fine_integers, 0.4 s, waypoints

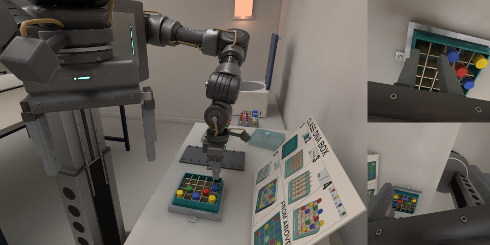R 380 -402 1240, 0 0 -100, -84 -55 -1, 110. L 444 12 946, 0 0 -100, 8 -100 0, 28. Base. Camera 567 -594 1391, -33 86 -39, 94 35 -3
37997,-40155,124003,-27592,14907,-30,11000,44393,1180,94605,31387,1288,49,2793,0,0,0

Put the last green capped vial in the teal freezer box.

38033,-39995,124040,-27611,14916,-44,11000,42778,16766,94307,31376,1304,-13,2793,-16,1,-3
